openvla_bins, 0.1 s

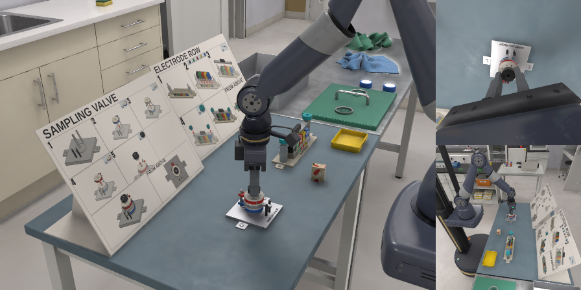R 84 97 1101, 2 89 46, -7 46 -89, 28. Base. Camera 666, -2 -89 -46

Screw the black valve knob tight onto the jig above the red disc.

128 127 128 128 128 128 89 128 128 128
